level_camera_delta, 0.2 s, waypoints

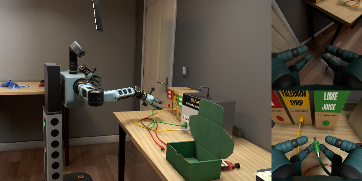R 185 438 1793, 82 49 30, 34 0 -94, 32, tips 19 -24 109, 19 24 109, -19 13 132, -19 -14 131. L -317 393 2364, 74 57 -36, -44 0 -90, 34, tips 19 25 110, 19 -25 109, -19 -21 131, -19 21 131. Base. Camera 546, 1 18 98, 100 -4 0

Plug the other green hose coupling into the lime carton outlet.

R524507491500513499499t500500500i500501500m500486495r500513495 L500500500500500500499t500500500i500500500m500499500r500501499 B500500500
